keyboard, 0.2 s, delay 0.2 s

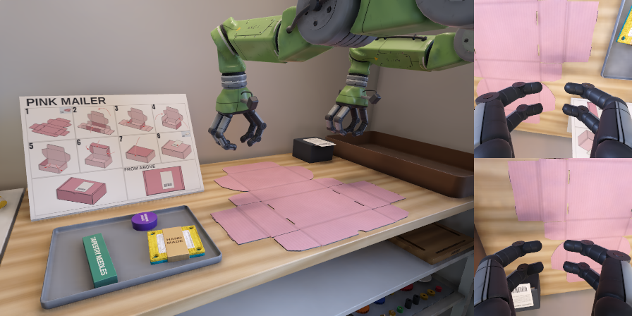R 336 197 905, -11 99 -4, -88 -12 -47, 29, tips 18 -23 131, 18 23 130, -18 23 130, -18 -23 130. L 11 196 734, 10 99 8, -88 12 -46, 30, tips 18 23 131, 18 -23 131, -18 -23 131, -18 23 131. Base. Camera 353, 1 29 96, 100 -3 0

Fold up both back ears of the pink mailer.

R> f14 x1 L> f14 x1
